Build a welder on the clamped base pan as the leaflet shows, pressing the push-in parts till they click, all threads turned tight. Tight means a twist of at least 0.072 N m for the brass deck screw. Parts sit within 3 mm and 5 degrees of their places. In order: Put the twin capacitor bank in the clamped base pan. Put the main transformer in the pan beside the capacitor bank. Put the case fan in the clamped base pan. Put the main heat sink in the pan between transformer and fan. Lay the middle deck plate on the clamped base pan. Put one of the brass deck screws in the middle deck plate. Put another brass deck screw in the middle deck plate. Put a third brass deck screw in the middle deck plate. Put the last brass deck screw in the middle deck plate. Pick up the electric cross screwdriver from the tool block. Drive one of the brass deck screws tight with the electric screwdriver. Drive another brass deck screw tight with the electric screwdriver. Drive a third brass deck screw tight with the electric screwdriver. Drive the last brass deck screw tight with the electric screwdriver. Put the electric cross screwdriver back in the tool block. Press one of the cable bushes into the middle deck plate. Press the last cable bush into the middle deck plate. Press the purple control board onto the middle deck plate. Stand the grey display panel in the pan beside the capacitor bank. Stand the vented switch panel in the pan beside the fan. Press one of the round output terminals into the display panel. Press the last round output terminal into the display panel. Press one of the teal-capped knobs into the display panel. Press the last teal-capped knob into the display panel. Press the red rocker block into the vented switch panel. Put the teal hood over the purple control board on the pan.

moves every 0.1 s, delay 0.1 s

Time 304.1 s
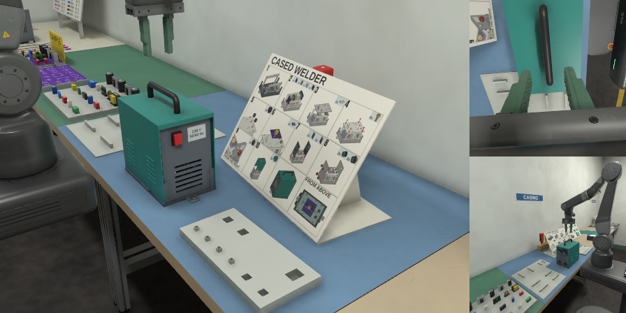C526 R457559493500600500418500443038e386455458

hold
hold
hold
hold
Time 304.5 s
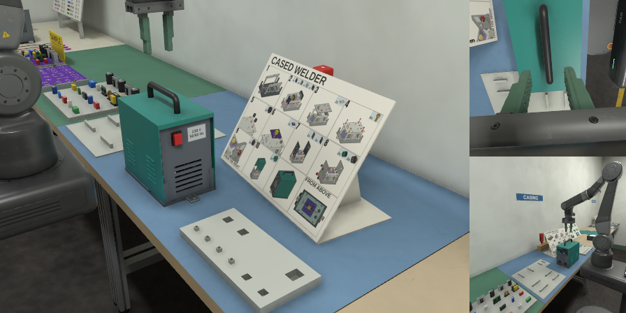C526 R457558493500600500418500443038e385455458

hold
hold
hold
hold
